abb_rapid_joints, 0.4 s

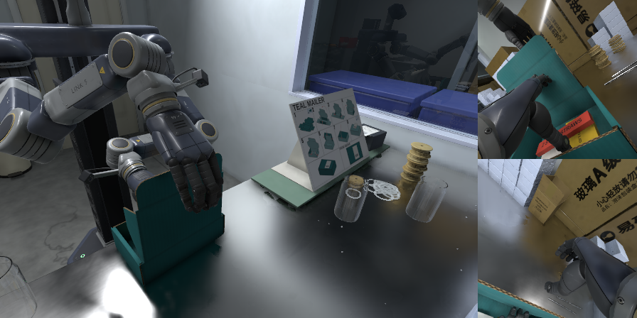R joints 1 85 -41 50 28 -86 29, 702 -50 1007, 6 0 -100, 100 2 6, 62, tips 15 8 124, 21 85 125, 4 85 125, -13 86 121, -28 88 109. L joints 3 50 -83 89 -25 -84 83, 556 -64 837, 62 1 -79, -79 -2 -62, 96, tips 15 33 109, 21 -128 109, 4 -127 111, -13 -128 107, -30 -122 88. Torso joints 466. Base. Camera 1009 -255 1275, -62 61 -49, 68 73 5
T_ROB_R: MoveAbsJ [0.6,84.7,-41.4,50.2,28.1,-85.8,29.3], vmax, fine, tool0;
T_ROB_R: g_MoveTo 61.9;
T_ROB_R: Set_thumb [15.1,8.3,124.4];
T_ROB_R: Set_index [20.8,85.3,125.2];
T_ROB_R: Set_middle [4.4,85.0,124.9];
T_ROB_R: Set_ring [-13.0,85.6,121.1];
T_ROB_R: Set_little [-27.8,88.0,109.4];
T_ROB_L: MoveAbsJ [3.4,50.3,-83.1,89.4,-24.6,-84.3,83.4], vmax, fine, tool0;
T_ROB_L: g_MoveTo 96.0;
T_ROB_L: Set_thumb [14.9,33.0,109.2];
T_ROB_L: Set_index [21.3,-127.8,109.2];
T_ROB_L: Set_middle [3.8,-126.8,111.1];
T_ROB_L: Set_ring [-12.7,-127.5,107.4];
T_ROB_L: Set_little [-29.8,-121.7,87.5];
Set_torso [465.9];
Set_base [0.0,0.0,0.0];

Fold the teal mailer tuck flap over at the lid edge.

T_ROB_R: MoveAbsJ [1.5,83.4,-41.3,55.7,32.9,-98.3,31.5], vmax, fine, tool0;
T_ROB_R: Set_thumb [15.2,8.7,124.4];
T_ROB_R: Set_index [20.8,85.0,125.2];
T_ROB_R: Set_middle [4.5,84.7,124.9];
T_ROB_R: Set_ring [-12.9,85.2,121.1];
T_ROB_L: MoveAbsJ [3.5,50.2,-83.1,89.3,-24.6,-84.2,83.4], vmax, fine, tool0;
T_ROB_L: Set_thumb [14.7,33.5,108.7];
T_ROB_L: Set_index [21.3,-127.1,109.4];
T_ROB_L: Set_middle [3.8,-127.5,110.5];
T_ROB_L: Set_ring [-12.6,-127.6,107.3];
T_ROB_L: Set_little [-29.7,-123.3,86.0];
Set_torso [466.7];
Set_base [0.0,0.2,0.0];
